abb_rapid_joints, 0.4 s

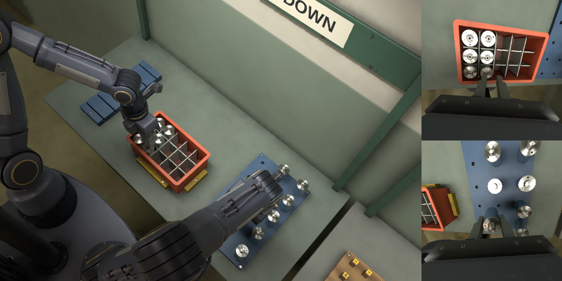R joints 9 15 -5 106 -9 58 -9, 409 -289 123, 0 20 -98, 0 -98 -20, 35. L joints 7 28 41 112 -31 55 51, 378 47 131, 0 -20 -98, 0 -98 20, 21. Torso joints 510. Base. Camera 79 -458 1138, 37 32 -87, 69 -72 3
T_ROB_R: MoveAbsJ [8.8,14.9,-4.5,105.6,-8.8,57.7,-8.6], vmax, fine, tool0;
T_ROB_R: g_MoveTo 34.9;
T_ROB_L: MoveAbsJ [6.8,27.5,40.5,112.4,-31.2,54.9,51.1], vmax, fine, tool0;
T_ROB_L: g_MoveTo 21.3;
Set_torso [510.1];
Set_base [0.0,0.0,0.0];

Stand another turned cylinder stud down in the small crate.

T_ROB_R: MoveAbsJ [14.8,14.8,-1.2,101.4,10.3,66.8,-20.4], vmax, fine, tool0;
T_ROB_R: g_MoveTo 0.2;
T_ROB_L: MoveAbsJ [24.2,28.5,50.6,113.4,-18.4,45.3,34.6], vmax, fine, tool0;
T_ROB_L: g_MoveTo 21.5;
Set_base [0.0,0.1,0.0];
